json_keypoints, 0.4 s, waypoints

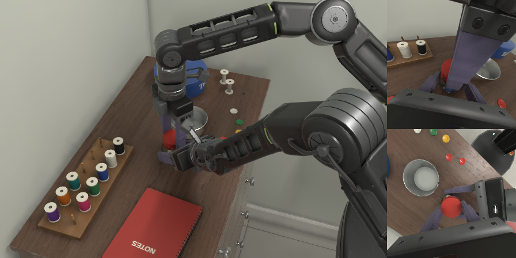R 621 -138 82, 0 0 -100, -80 59 0, 56. L 621 -139 27, 63 -47 -62, -61 -80 0, 67. Camera 343 568 833, 22 -69 -69, -95 -31 1
{"right": {"points": [620.6, -138.2, 201.8, 651.4, -160.6, 81.9, 590.5, -115.6, 81.7]}, "left": {"points": [545.6, -82.4, 100.9, 594.6, -173.8, 26.4, 647.1, -104.8, 26.8]}}

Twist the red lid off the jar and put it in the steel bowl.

{"right": {"points": [620.7, -139.1, 202.0, 653.3, -133.0, 82.0, 588.2, -145.1, 82.0]}, "left": {"points": [545.7, -81.4, 100.7, 598.0, -169.2, 26.9, 644.4, -108.1, 27.0]}}
